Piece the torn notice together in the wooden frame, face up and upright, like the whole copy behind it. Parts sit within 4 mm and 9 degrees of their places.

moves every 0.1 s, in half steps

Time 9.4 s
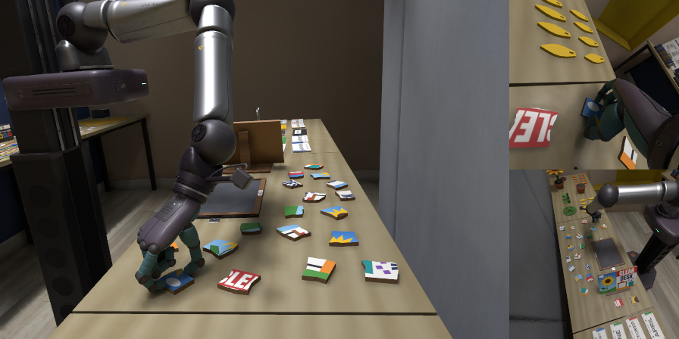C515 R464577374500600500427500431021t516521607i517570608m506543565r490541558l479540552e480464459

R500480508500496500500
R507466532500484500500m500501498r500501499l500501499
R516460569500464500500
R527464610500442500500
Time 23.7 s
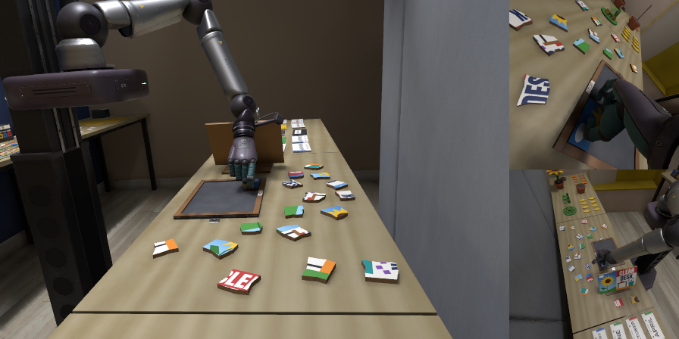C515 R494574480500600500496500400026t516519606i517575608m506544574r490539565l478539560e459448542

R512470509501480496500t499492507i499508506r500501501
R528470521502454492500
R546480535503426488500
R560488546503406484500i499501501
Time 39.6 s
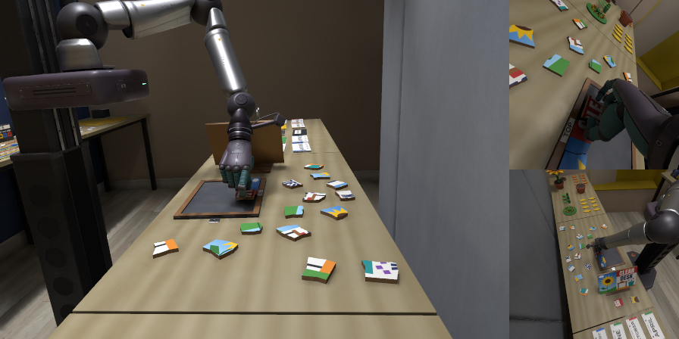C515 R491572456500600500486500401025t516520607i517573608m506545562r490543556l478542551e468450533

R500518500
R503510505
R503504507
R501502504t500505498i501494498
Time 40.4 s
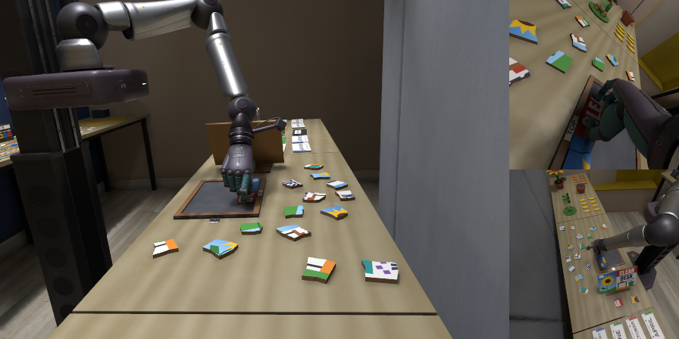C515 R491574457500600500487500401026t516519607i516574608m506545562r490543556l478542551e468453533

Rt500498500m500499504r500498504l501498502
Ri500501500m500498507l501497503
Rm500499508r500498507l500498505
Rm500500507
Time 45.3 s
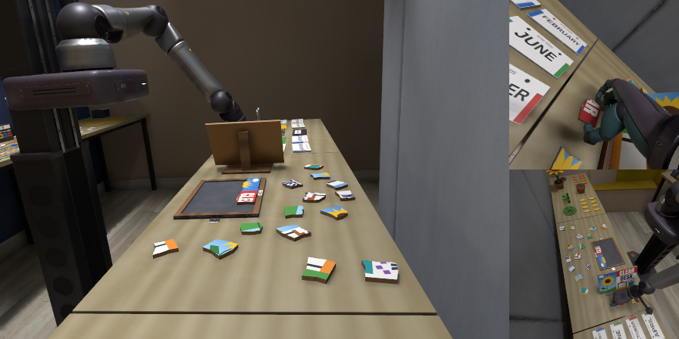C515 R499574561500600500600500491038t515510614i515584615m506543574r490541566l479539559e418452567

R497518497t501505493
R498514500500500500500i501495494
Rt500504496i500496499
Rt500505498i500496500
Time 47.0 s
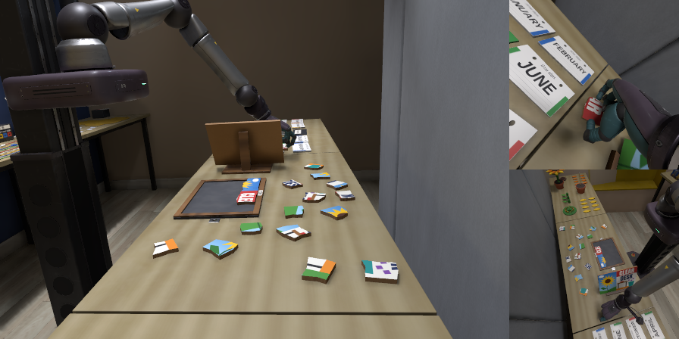C515 R523570571499600499599501517028t516517607i516577608m506543565r490542558l478541553e445447555

R637494499502446498500m500501498r499501498l500500498
R622494475502450498500
R603494459502452498500
R587492441502454498500
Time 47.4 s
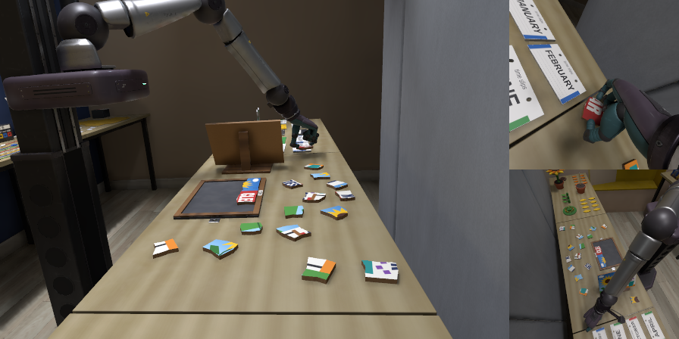C515 R544570569499600499589502546029t516517608i516577608m506544563r489543556l478541551e473450524

R574492424502454498500e580580276
R562492405502450498500
R548494384504444499500e523612292
R534494362504438499500e499616309
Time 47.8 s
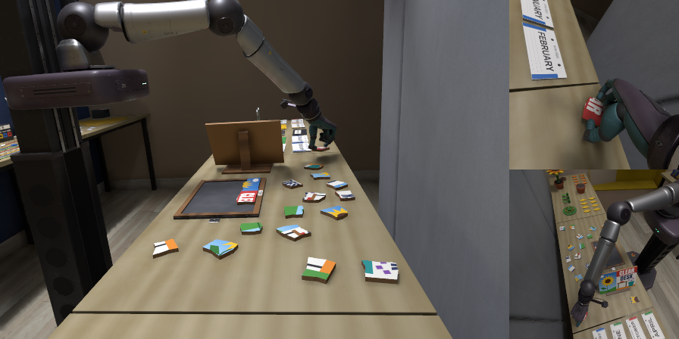C515 R556569555500600498572501569029t516517608i516577608m506544563r489543556l478541551e484465488

R515494346504434499500
R498496340504434501500
R482498340502436500500
R471498342502440500500
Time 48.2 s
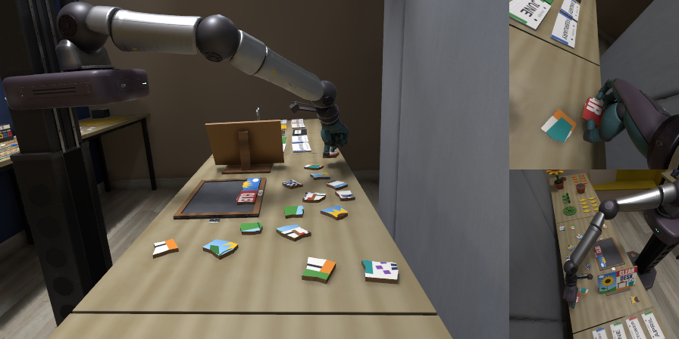C515 R558569528500600500542500591029t516517608i516577608m506544563r489543556l478541551e480479462

R458500345502446500500
R450500346500454500500e463518414
R441500350500466500500e455508406
R432500352500478500500e448500399
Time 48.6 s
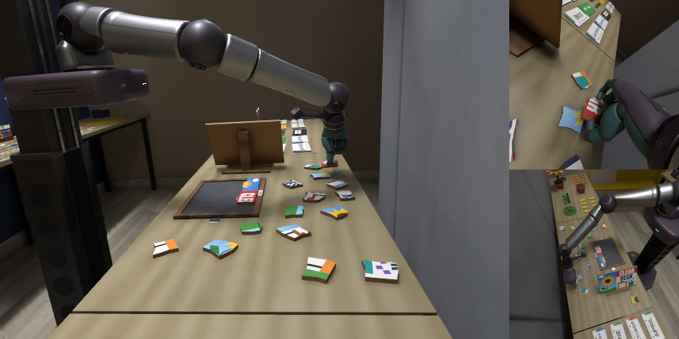C515 R551569502501600500515500599029t516517608i516577608m506544563r489543556l478541551e473482446

R423500356500488502500e439492395
R416500361e427488392
R411500366
R403500370
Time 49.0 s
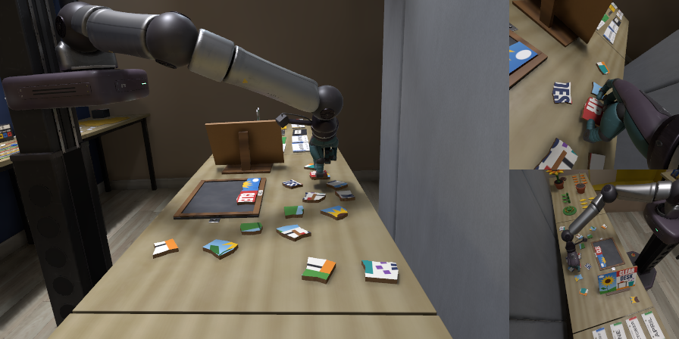C515 R537569477500600500510500599029t516517608i516577608m506544563r489543556l478541551e461480427

R396498377
R386500385
R377500395e387484418
R369500406
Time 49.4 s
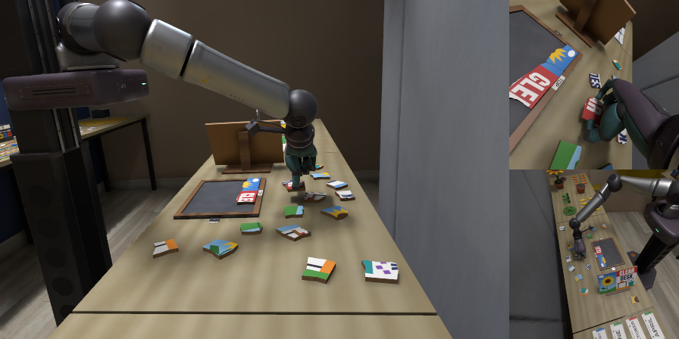C515 R519569457500600500510500599029t516517608i516577608m506544563r489543556l478541551e444476411

R365500423
R366500440
R384504460
R405510477e420496474
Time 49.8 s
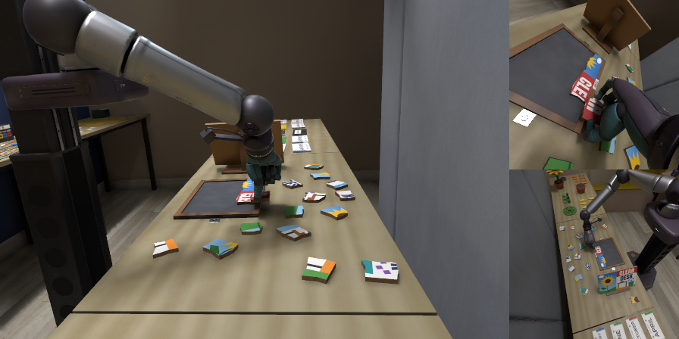C515 R497569445500600500510500599029t516517608i516577608m506544563r489543556l478541551e424473401

R439512491e452500485
R466510497e471508494
R485506501e492504498
Re498500500
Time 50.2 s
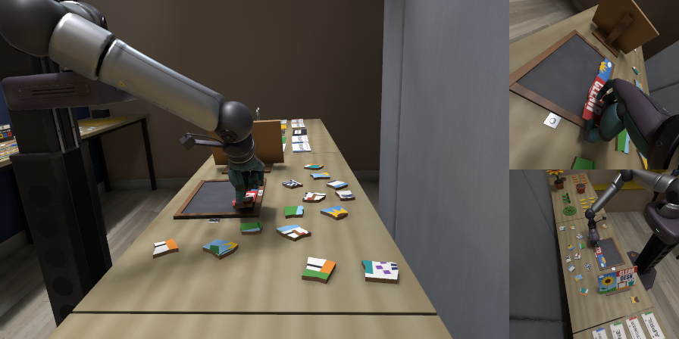C515 R489571444500600500510500599029t516517608i516577608m506544563r489543556l478541551e417473399

hold
hold
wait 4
R499498504
hold
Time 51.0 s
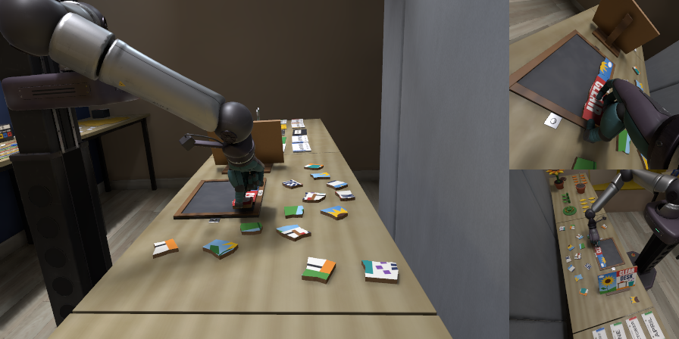C515 R489572444500600500510500599029t516517608i516577608m506544563r489543556l478541551e417473399

hold
hold
R498500502
R498506502501502504500
R497514503500502510500
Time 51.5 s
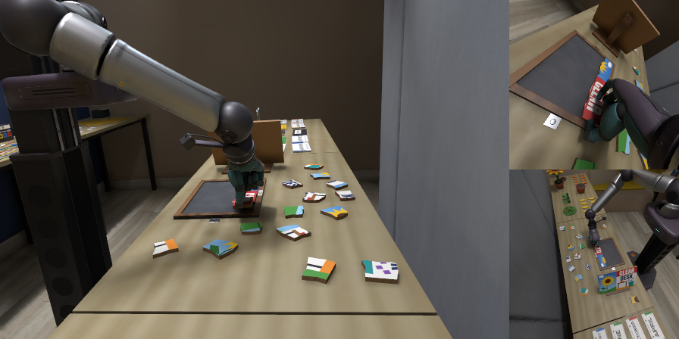C515 R489572444499600500510500599029t516517608i516577608m506544563r489543556l478541551e418473399

R501514506500502510500
R502508511501502506500
R502504509
Rt500506499i501492498
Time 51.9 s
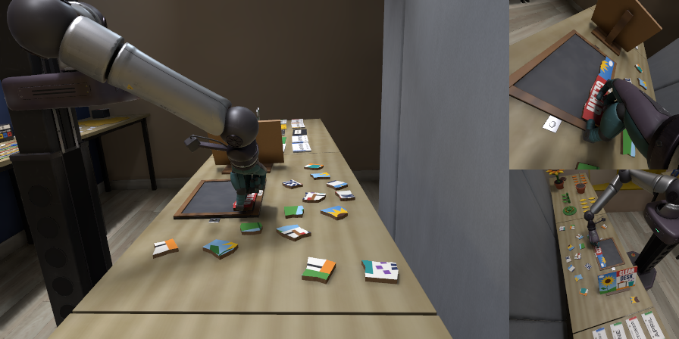C515 R489574445495600501512500599029t516517608i516577608m506544563r489543556l478541551e421474400

R500502502t500502499i500497499
Rt500499500i500501500
Rt500498500i500503501
Rt500498501
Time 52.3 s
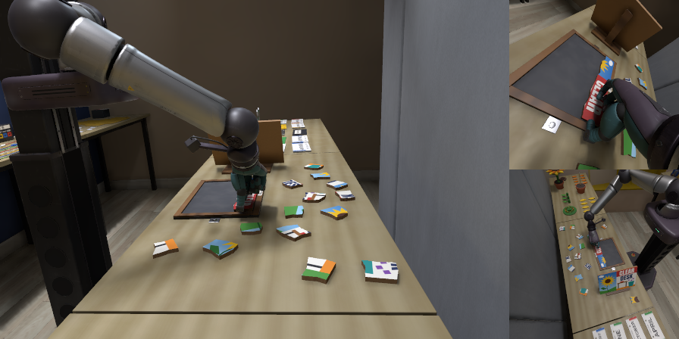C515 R489574445495600501512500599030t516516607i516578608m506544563r489543556l478541551e421474400

Ri500501501m500499504r500498502l500499501
Rm500500506r500499504l501498505
Ri500500499m500499506
Rm500500503r500500503
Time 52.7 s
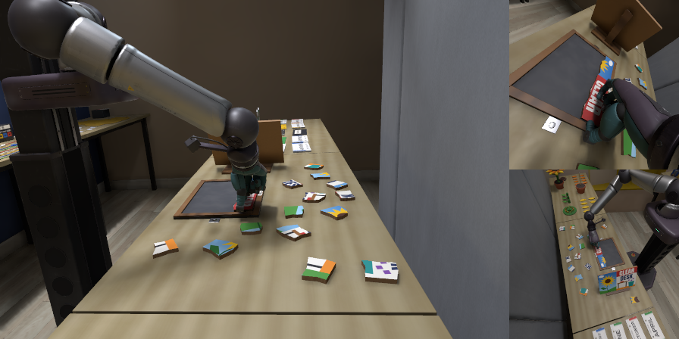C515 R489574445495600501512500599032t516515608i516579609m506544569r490542560l478539555e421474400

Rm500500502r500500502
Rt500500499m500500503r500500502l500500502
Rm500500503r500500502
Rm500500503r500500502
R500492502r500500502l501500502
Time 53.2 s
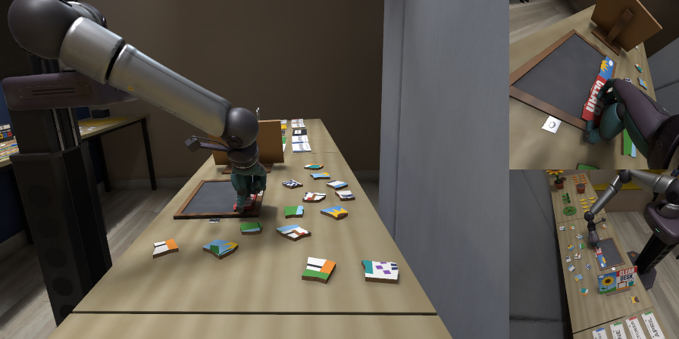C515 R489574445495600501512500599032t516515607i516579608m506543573r490541563l478539557e421474400

R504478501500502500500
R524470495500512500500t499498504i499502505r500500502
R556470486498528498500t499497504r500499501l500500501
R591480477499546496500
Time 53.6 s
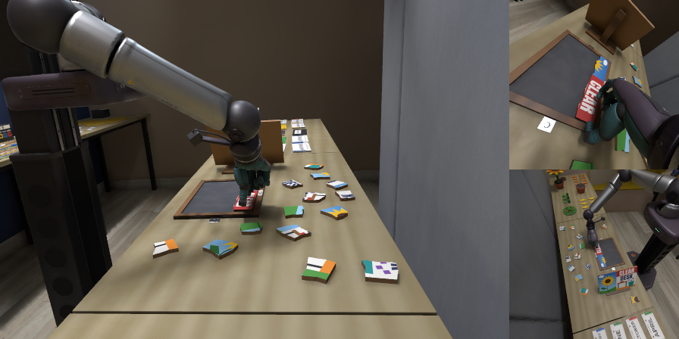C515 R493570444495600501518500598035t515513610i515581612m506544574r490541565l479539559e421472400

R619488471499560496500r500499501e538506512
R632494465499566496500e543512518
R637496464499570496500
R637496464497568495500
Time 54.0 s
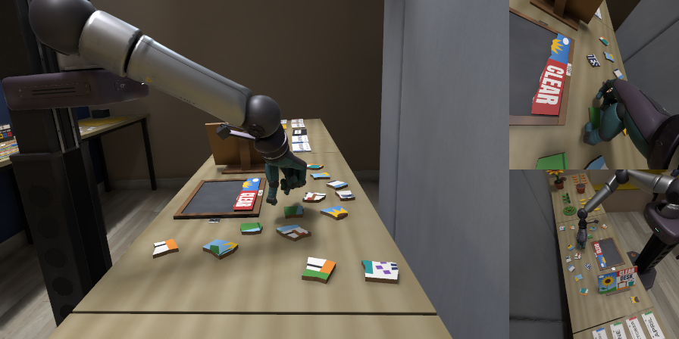C515 R514569439497600502552500585036t515512611i515581613m506544574r490540566l478539559e429473403

R634498466497568495500
R621504469497560495500
R602514475497552495500
R571520483497536497500
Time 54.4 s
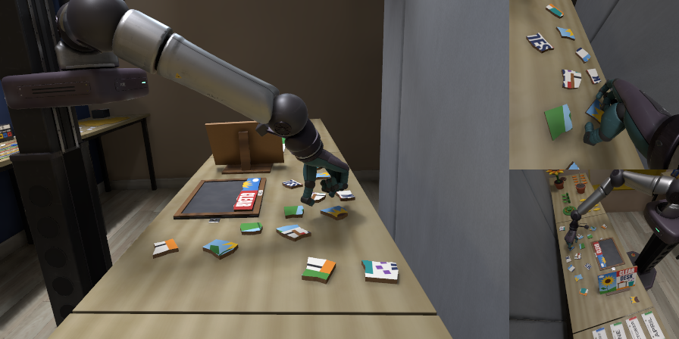C515 R536570433499600501579500561036t515512611i515581613m506544574r490540566l478539559e440473409

R543518491497522497500
R519510496498512498500
R507504497
hold
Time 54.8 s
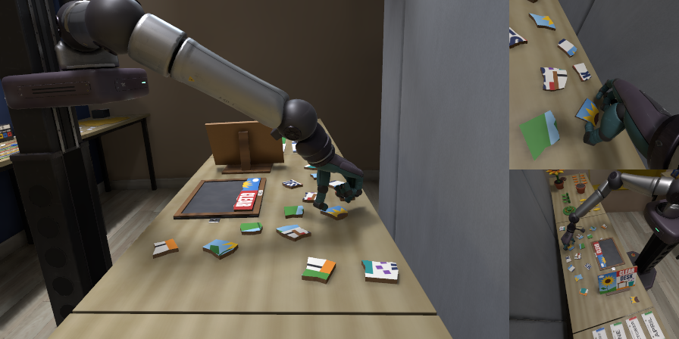C515 R541572432500600501585499553036t515512611i515581613m506544574r490540566l478539559e444474411

hold
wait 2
R498504502498500502500
R498512502
R498518502
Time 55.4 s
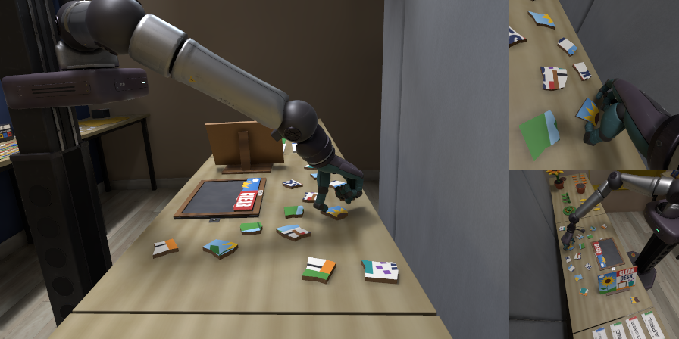C515 R541573432500600500585500553036t515512611i515581613m506544574r490540566l478539559e445474412

R498520502t501505495i501496495
R498516500
R500510502t501505496i501496496
R500504502t500504499i500497499
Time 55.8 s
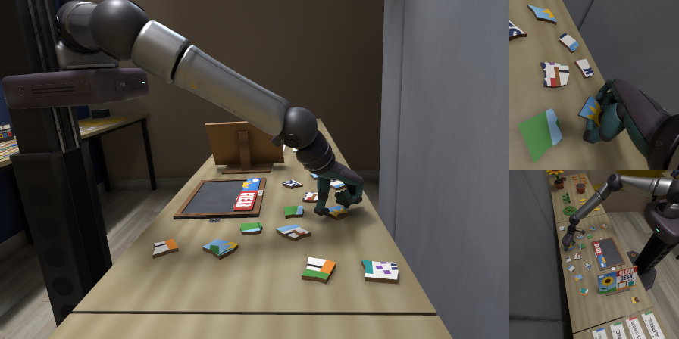C515 R541576432500600500585500552029t516517607i516577608m506544574r490540566l478539559e446477412

Rt501505500i501495500
Rt501505500i501495500
Ri501495500
R498500502t499500499i500498499
